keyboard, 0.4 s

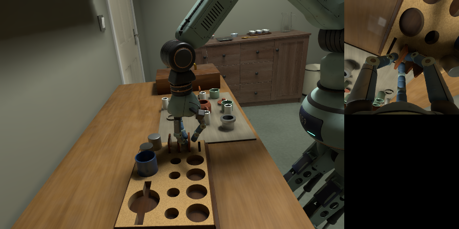R 8 367 625, 3 100 3, -100 2 7, 16, tips 0 -17 147, 13 8 147, -14 8 146. Base. Camera 437, -4 41 91, 99 11 0

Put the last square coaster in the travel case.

> d4 r38 w27
